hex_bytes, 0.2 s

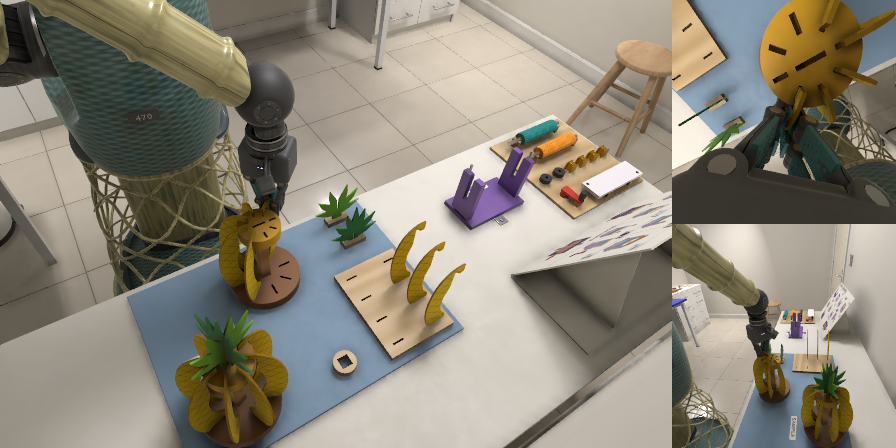R -82 617 558, 0 100 1, -97 0 23, 2. Camera 760, 4 76 64, 100 -5 0

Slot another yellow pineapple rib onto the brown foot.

8017FC824800800800FFF
